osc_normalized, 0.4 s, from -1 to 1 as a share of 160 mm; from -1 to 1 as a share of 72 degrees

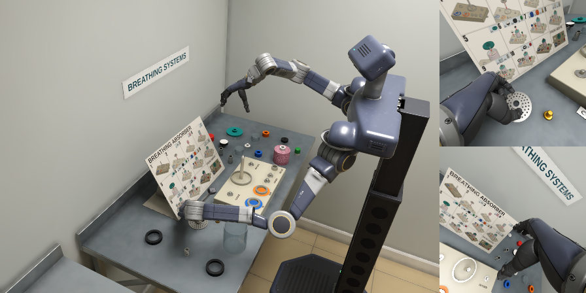R 549 11 1216, 0 0 -100, 100 0 0, 96, tips 15 -12 123, 21 106 124, 4 106 125, -13 107 122, -28 104 102. L 548 345 863, -16 -43 -89, -94 35 1, 24, tips 15 -20 124, 15 -74 126, 6 -43 75, -10 -40 66, -21 -39 59. Base. Camera 23 1275 1928, 35 -75 -56, -90 -44 3

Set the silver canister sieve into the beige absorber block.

[-0.002, 0.002, 0.001, 0.000, 0.000, 0.000, -1.00, 0.000, 0.000, 0.000, 0.000, 0.000, 0.000, 0.000, 0.000, 0.000, 0.000, 0.000, 0.000, 0.000, 0.000, 0.000, 0.004, -0.003, -0.037, 0.000, 0.000, 0.000, 0.50, 0.000, 0.000, 0.000, 0.000, 0.000, 0.000, 0.000, 0.000, 0.000, 0.000, 0.000, 0.000, 0.000, 0.000, 0.000, 0.000, 0.000, 0.000]
